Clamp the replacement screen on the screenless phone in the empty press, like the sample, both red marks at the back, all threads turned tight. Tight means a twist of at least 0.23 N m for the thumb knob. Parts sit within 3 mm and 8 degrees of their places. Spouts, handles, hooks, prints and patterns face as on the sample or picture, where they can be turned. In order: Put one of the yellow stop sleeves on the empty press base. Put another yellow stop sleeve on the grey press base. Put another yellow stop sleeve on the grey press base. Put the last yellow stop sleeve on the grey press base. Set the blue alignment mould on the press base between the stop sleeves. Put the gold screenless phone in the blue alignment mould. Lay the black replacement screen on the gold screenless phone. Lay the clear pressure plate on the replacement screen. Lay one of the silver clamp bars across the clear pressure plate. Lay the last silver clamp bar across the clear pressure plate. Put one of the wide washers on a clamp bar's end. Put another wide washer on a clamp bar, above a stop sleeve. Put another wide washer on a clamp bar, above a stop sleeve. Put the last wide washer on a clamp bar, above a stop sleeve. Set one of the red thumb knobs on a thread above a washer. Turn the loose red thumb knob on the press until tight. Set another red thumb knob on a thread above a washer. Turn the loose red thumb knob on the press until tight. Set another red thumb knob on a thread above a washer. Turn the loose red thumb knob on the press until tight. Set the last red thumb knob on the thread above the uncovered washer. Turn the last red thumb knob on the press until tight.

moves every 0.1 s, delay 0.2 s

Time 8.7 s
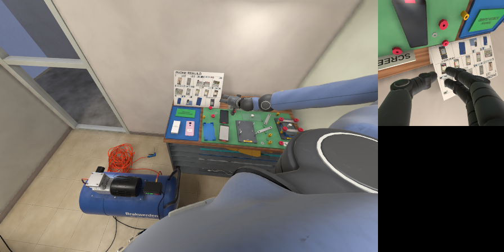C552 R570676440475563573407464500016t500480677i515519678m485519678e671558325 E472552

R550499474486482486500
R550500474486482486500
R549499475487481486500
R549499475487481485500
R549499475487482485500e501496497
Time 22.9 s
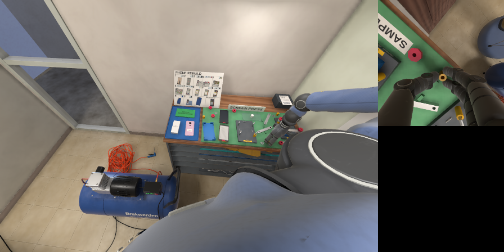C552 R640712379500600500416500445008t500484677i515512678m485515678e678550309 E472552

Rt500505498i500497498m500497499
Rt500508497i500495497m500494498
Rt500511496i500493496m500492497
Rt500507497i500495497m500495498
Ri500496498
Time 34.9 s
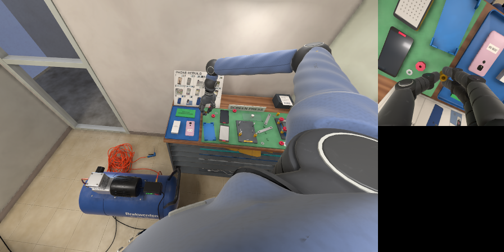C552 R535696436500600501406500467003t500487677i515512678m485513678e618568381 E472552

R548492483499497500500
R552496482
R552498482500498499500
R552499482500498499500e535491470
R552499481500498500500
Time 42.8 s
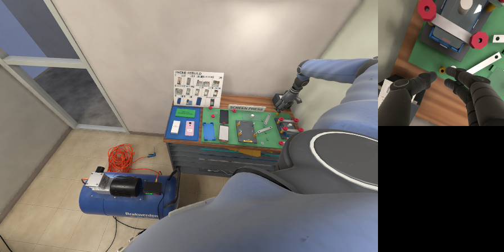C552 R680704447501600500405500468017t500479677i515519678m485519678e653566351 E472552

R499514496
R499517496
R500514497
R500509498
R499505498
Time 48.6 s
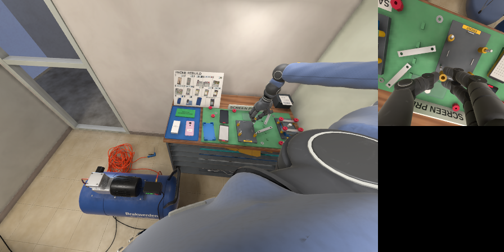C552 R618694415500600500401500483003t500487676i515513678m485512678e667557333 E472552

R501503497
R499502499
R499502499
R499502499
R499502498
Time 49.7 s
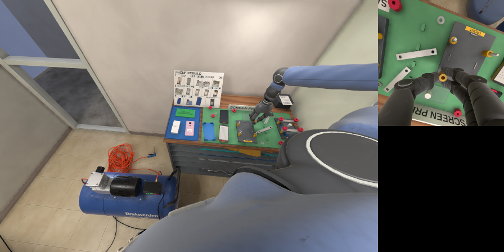C552 R619698414500600500401500483003t500487676i515513678m485512678e667557333 E472552

R500523499
R500519498
R499512498
R499505498t500506497i500495498m500495498
Rt500502499i500498499m500498499
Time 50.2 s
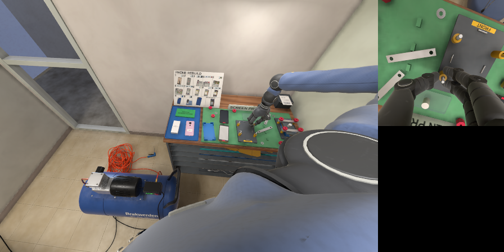C552 R620709414500600500401500483003t500486676i515513677m485512677e664560336 E472552

R500499498t500499500i500501500m500501500
Rt500498500i500502500m500502500
Rt500497500i500503500m500503500
R499498499t500497500i500504500m500504500
hold
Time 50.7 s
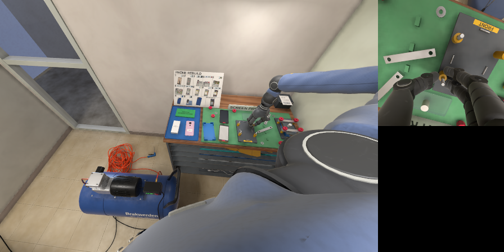C552 R620709414500600500401500483008t500484676i515515678m485514678e664560337 E472552

Rt500498500i500501500m500503500
Rt500498500
Ri500501500
Rm500501500
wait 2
R500493498t500491500i500508500m500509500
R500486498t500483500i500517500m500517500
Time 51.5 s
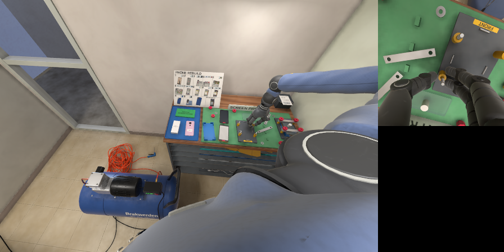C552 R620709414500600500401500483016t500480676i515519678m485518678e664560337 E472552

R499478499t500477500i500523500m500524500
R496473499t500483500
R487472497500501500500i500510500
R475474496500502500500
R462482495500502500500
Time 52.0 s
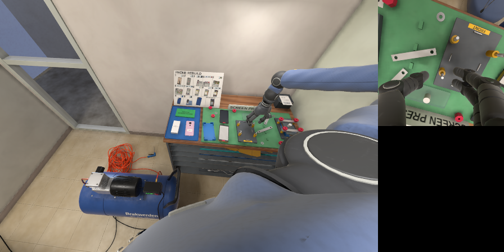C552 R618700414500600500401500483062t500457677i515541678m485542678e666557333 E472552

R452489494500502500500
R448495492499503500500
R447498493
R447499492500502500500
R447498492500503500500e480509527
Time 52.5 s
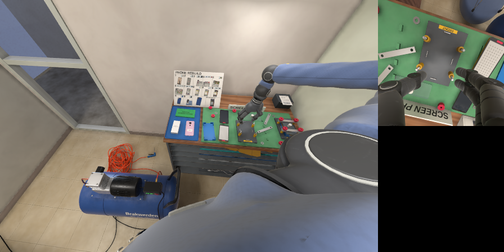C552 R596693411500600500401500488066t500455677i515543678m485544678e661560341 E472552

R447498492500503500500
R447498493500502500500
R447499491499502500500
R447498492500502501500
R447499492500503501500
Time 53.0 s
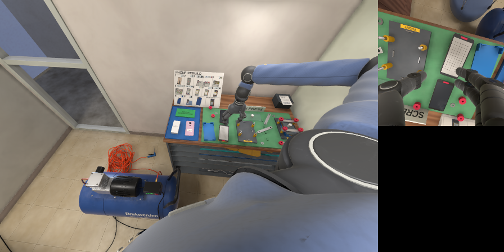C552 R568694407501600500400501492066t500455677i515543678m485544678e649566356 E472552

R448501491500503500500e468511529
R450508492500502500500e466511529
R455516494500502500500
R470523495500502500500
R485524496
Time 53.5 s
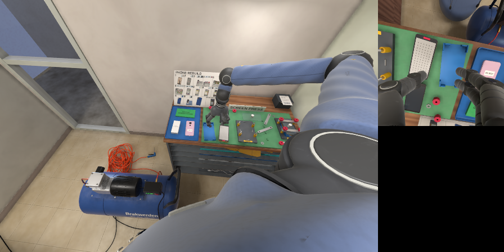C552 R541696404500600500400501497066t500455677i515543678m485544678e633573371 E472552

R495515497500501501500
hold
hold
hold
R500506501
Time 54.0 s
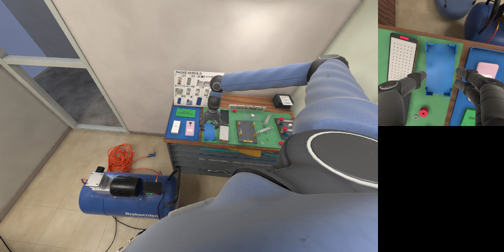C552 R535705403500600500400500499066t500455677i515543678m485544678e629576373 E472552

R501514502
R501517501
R500515500
R500511498
R500505498
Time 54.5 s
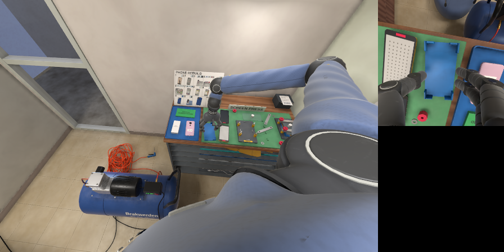C552 R535711404500600500400500499066t500455677i515543678m485544678e627579373 E472552

R500501499
hold
Rt500499500
hold
Rt500504500i500496500m500496500
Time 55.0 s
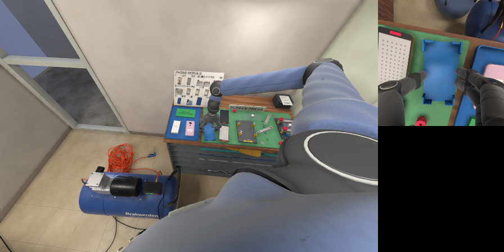C552 R535713404500600500400500499066t500455676i515543678m485544678e627580373 E472552

Rt500506500i500495500m500494500
Rt500509499i500493500m500493500
Rt500518496i500486498m500487498
R500500498t500524493i500480496m500481496
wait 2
R500496498
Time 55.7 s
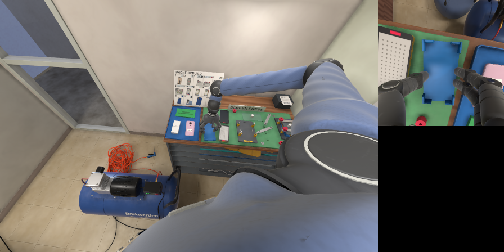C552 R535713404500600500400500499057t500460676i515540678m485540678e627580373 E472552

R500491498
R500484499
R501478499
R504473498500501500500
R508470498e511486494
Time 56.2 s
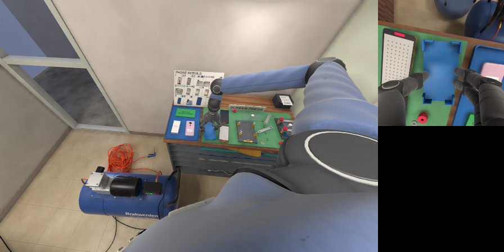C552 R536708404500600500400500499057t500460676i515540678m485540678e629578372 E472552

R517470498500501500500e516483490
R525472499500502500500
R536479499
R544486499500502499500
R549494498500502499500
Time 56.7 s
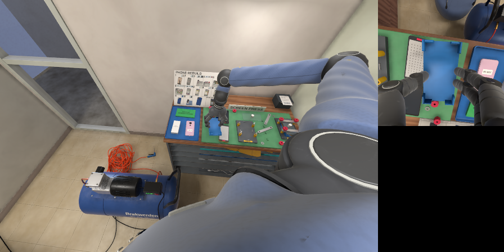C552 R547694404500600500400500502057t500460676i515540678m485540678e640570365 E472552

R550497498500502500500
R551498499500502500500
R551498499
R552498498500502499500
R552498498
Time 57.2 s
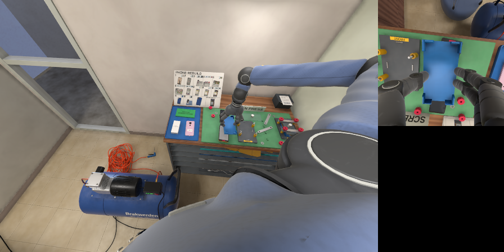C552 R574693404500600500400500505057t500460676i515540678m485540678e656564349 E472552

R551499499500502500500
R549501499500502500500
R540504499501502500500
R529506498
R515504498500501499500
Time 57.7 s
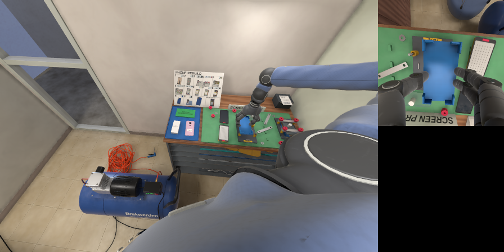C552 R600694404500600500400500509057t500460676i515540678m485540678e666557335 E472552

hold
hold
R499498499
hold
hold
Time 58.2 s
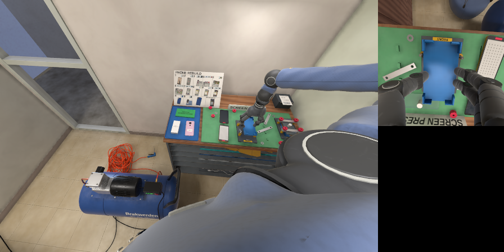C552 R604696404500600500400500510057t500460676i515540678m485540678e666557333 E472552

hold
R500498499
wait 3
R499510499
R499522500
R499525500
R499522499
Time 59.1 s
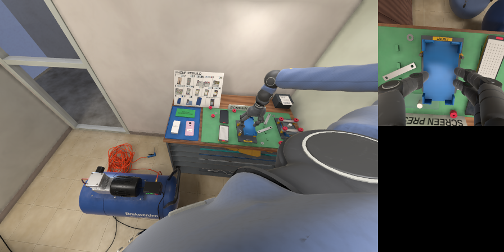C552 R604699404501600500400501510057t500460676i515540678m485540678e665559336 E472552

R500517498
R499511498
R499504498
hold
hold
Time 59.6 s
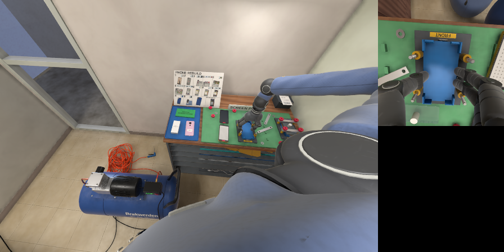C552 R604709404501600500400501510057t500460676i515540678m485540678e663561338 E472552

hold
Rt500517496i500486497m500486497
Rt500506499i500495499m500495499
Rt500497500i500502500m500502500
Rt500496500
R499498499i500503500m500503500
hold
R499493498i500503500m500503500
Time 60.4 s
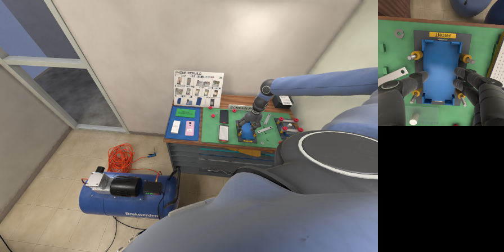C552 R604709404500600500400500510058t500459676i515540678m485540678e663561338 E472552

R499487498
R497479498500501500500i500501500m500501500
R493474498t500504500i500496500m500496500
R484472497500502500500i500495500
R474474496500502500500t500504500m500495500
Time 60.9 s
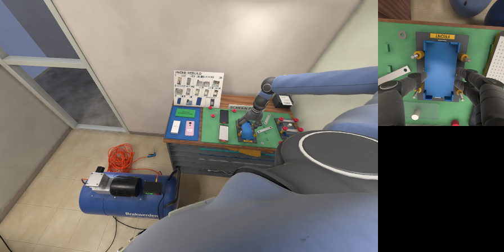C552 R603703404500600500401500510063t500457676i515543678m485543678e665559336 E472552

R463481494500502500500i500498500m500498500
R454487493500502500500t500510498i500493499m500493499
R450494493500503500500t500503500i500498500m500498500e483508526
R449499493499503500500t500508499i500493499m500493499
R445504492500503500500t500496502i500502501m500502501
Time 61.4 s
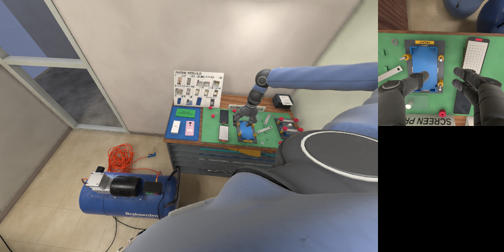C552 R585694402500600501401500514048t500465675i515535677m485536677e661561342 E472552

R450510492500502500500t500496501
R466517493500502500500
R481520495
R493513497500501501500t500499500
R498503498
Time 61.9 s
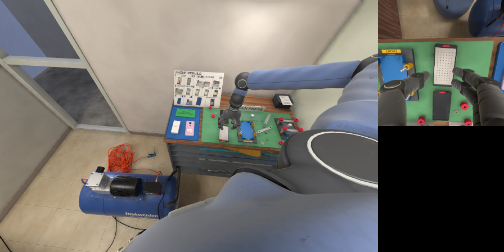C552 R563700399501600500402501519051t500463677i515536678m485536678e649568356 E472552

hold
hold
R499506500
R498514500500499500500
R499516500
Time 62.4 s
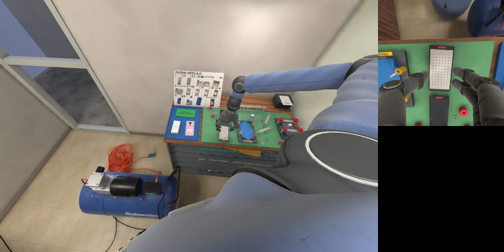C552 R562702399500600500402500519052t500462677i515536678m485537678e648569357 E472552

R499514500
R500510498
R500506498
hold
hold
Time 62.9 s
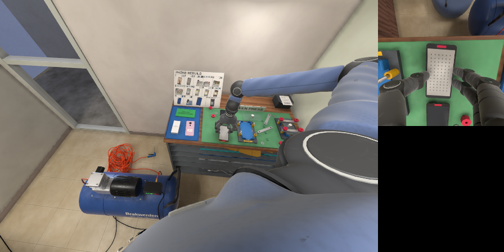C552 R562710399500600500402500518052t500462677i515536678m485537678e647572358 E472552

hold
hold
Rt500505500i500495500m500495500
hold
Ri500494500m500494500
Rt500501500i500494500m500494500
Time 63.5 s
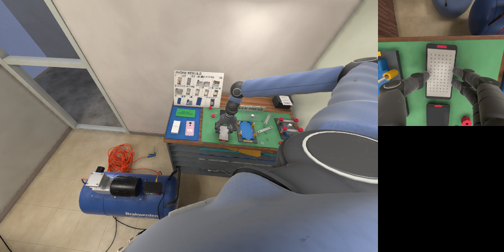C552 R562711399500600500402500518047t500464677i515535678m485534678e647572358 E472552

Ri500494500m500499500
Rt500507498i500495498m500495498
Rt500515496i500490497m500490497
Rt500522493i500484495m500484495
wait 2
R500495498500497499500
R500490498500492499500
R500482499500480500500
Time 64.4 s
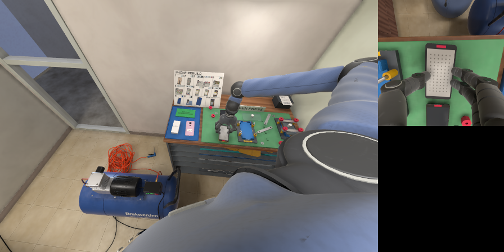C552 R562710399500600500401500517046t500464677i515533678m485533678e647572358 E472552

R502477499500468500500
R505474499500461500500
R508475500500458500500e509488492
R513477500500457500500e510487490
R516480500500457500500
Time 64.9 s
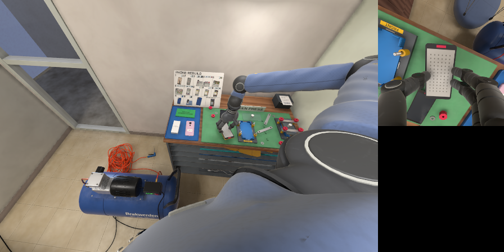C552 R564699399500600500408500460046t500464677i515533678m485533678e651567355 E472552

R520485501500457499500
R522488502500457499500
R524491502500457500500
R524494501500457500500
R525497501501457500500
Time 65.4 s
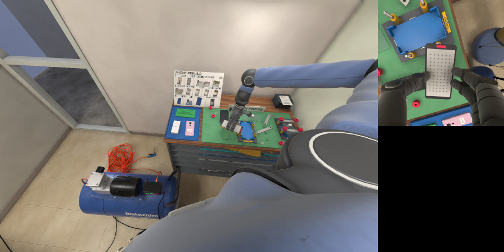C552 R575693401500600500465500406046t500464677i515533678m485533678e657562347 E472552

R524498501501457500500
R525498501500457499500
R525498502500457499500
R525498502501457500500
R525499501501457500500
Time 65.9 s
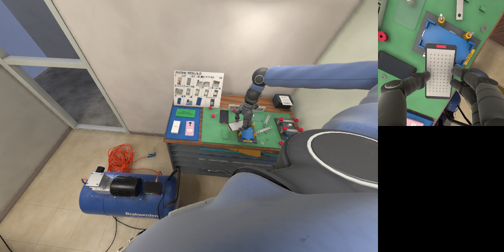C552 R588692402500600499544500410046t500464677i515533678m485533678e662560340 E472552

R525500501500457500500
R525501501500457499500
R522503501501457500500
R519505501501461500500
R512503500500476500500
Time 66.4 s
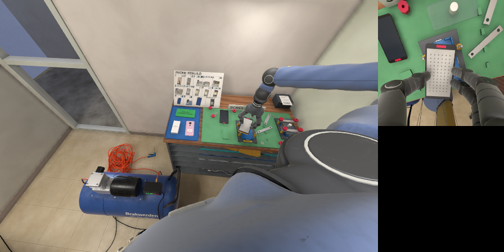C552 R602694404500600500595500469046t500464677i515533678m485533678e666557334 E472552

hold
R499498499
hold
R499500498
R500507498
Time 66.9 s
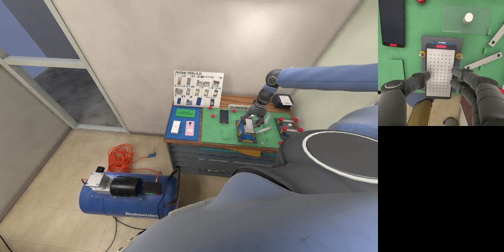C552 R605695404500600500599500490046t500464677i515533678m485533678e667557333 E472552

R501514498
R501517499
R500515499
R499511498
R500507497
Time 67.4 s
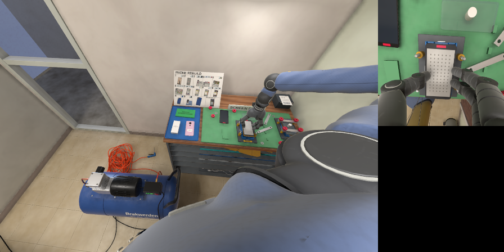C552 R605703404500600499599500490046t500464677i515533678m485533678e665559335 E472552

R500503498
R499499499501499500500
hold
hold
R500502499
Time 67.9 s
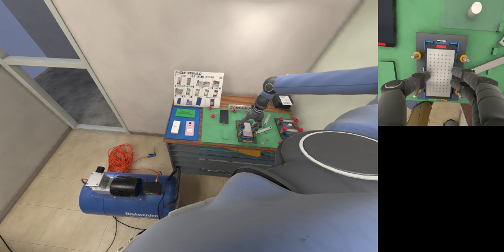C552 R605705404500600500600500490046t500464677i515533678m485533678e665559336 E472552

R500505499
R499505499
R499502499t500521494i500484496
R500500498t500516496i500489497m500489497
R500500498500500500500t500506499i500497499m500497499
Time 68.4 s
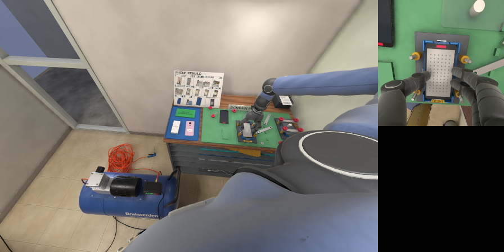C552 R605708404500600500600500490046t500464677i515533678m485533678e664560337 E472552

Rt500498500i500503500m500503500
Rt500497500i500504500m500504500
Ri500505500m500505500
Rt500497500
Rt500497500i500502500m500501500
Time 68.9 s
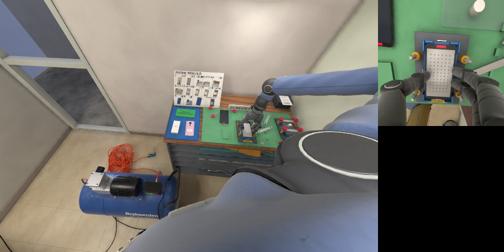C552 R605708404500600500600500490050t500463676i515536678m485536678e664560337 E472552

Ri500499500
Ri500499500
hold
Rt500498501
hold
R499498499
R499494499
R499488499t500498500
R498481501t500500499
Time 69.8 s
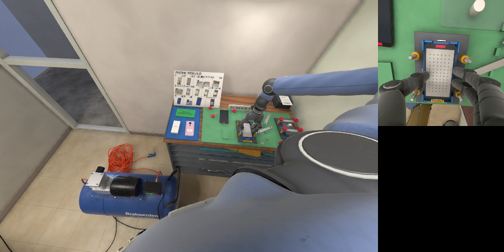C552 R605708404500600500600500490053t500461677i515537678m485537678e664560337 E472552

R495476503500501500500t500501500
R488475510
R481476517500501500500t500501500
R473483525
R468489531499501499500
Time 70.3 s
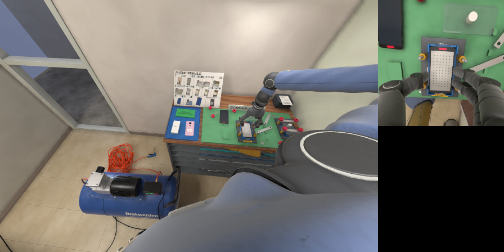C552 R602697408499600500599501489053t500461677i515537678m485537678e664559337 E472552

R465495534499502499500
R464497535
R465499534501501500500e470512535
R465500534501501500500e469513533
R467505533501502500500e467516532
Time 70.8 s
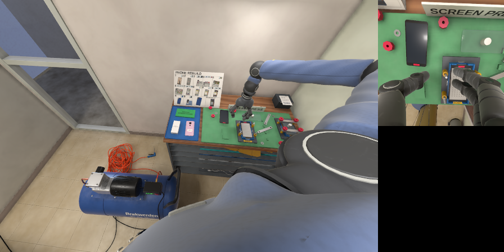C552 R585694425500600499599500487053t500462677i515537678m485537678e651566354 E472552

R470514528e467516530
R479520519e474515522
R488521510501501500500
R496513502
R500503498
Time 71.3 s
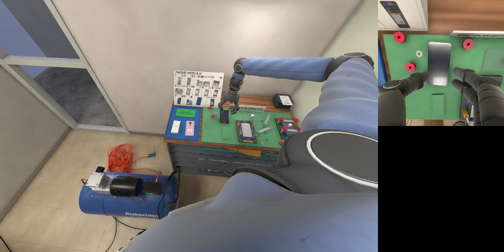C552 R571701440500600499599500485053t500462677i515537678m485537678e637573367 E472552

hold
hold
R501506500
R502514501
R501517500
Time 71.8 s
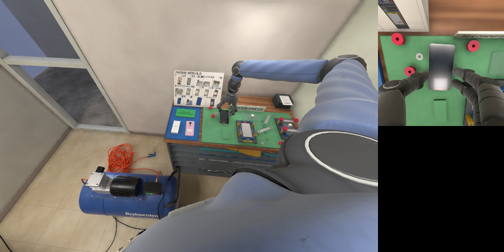C552 R570703440500600500599500484053t500462677i515537678m485537678e636574367 E472552

R500515499
R500511498
R499506498
hold
hold
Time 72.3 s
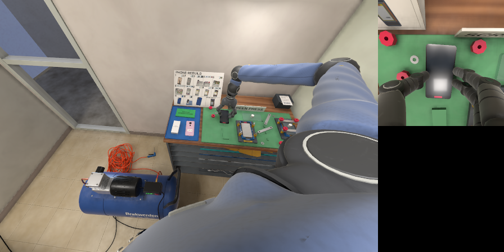C552 R571712441500600500599500484053t500462676i515537678m485537678e635577368 E472552

Rt500504500i500496500m500496500
Ri500495500m500495500
Rt500505500
Rt500505500i500495500m500495500
Rt500499500i500495500m500495500
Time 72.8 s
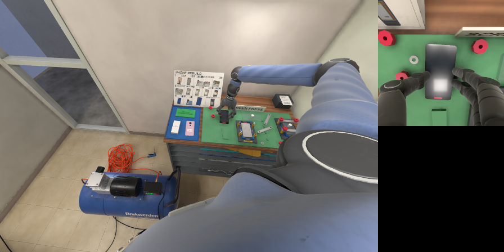C552 R571712441500600500599500484048t500464677i515535678m485535678e635577368 E472552

Ri500495500m500495500
Rt500503499i500498499m500499499
Rt500510498i500495499m500495499
Rt500516497i500491498m500491498
Rt500517496i500489498m500489498
R500500498i500489497
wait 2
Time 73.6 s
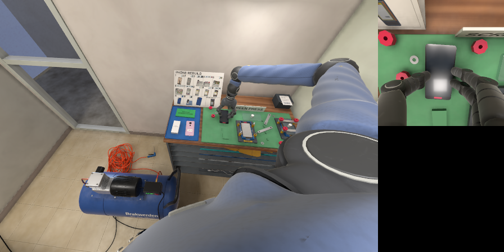C552 R571712441500600500599500484046t500464677i515533678m485533678e635577368 E472552

R500496498500502500500
R500491498500506500500
R500483498500517500500
R501477496500527500500
R503473494500535500500
R507472491500540500500
R510475487500542500500
